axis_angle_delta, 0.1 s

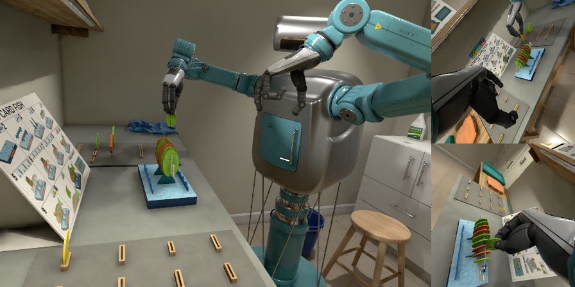R 557 -90 248, 5 4 -100, 72 69 7, 0, tips 15 37 125, 24 52 126, 7 52 126. L 451 266 316, 0 -1 -100, -77 64 0, 44, tips 15 -6 121, 15 -87 122, 6 -44 74. Base. Camera 902 713 399, -53 -80 -28, -85 52 9

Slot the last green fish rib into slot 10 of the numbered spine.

right position: 0.3 -0.9 -0.6; rotation: 0.00 0.01 1.00 7.8; gripper: 0.0; thumb: 0.0 0.4 -0.1; index: -0.1 -0.2 -0.1; middle: 0.0 -0.3 -0.1
left position: 0.0 0.0 0.0; gripper: 4.4; thumb: 0.0 0.0 0.0; index: 0.0 0.0 0.0; middle: 0.0 0.0 -0.1
base: 0.0 0.0 0.0
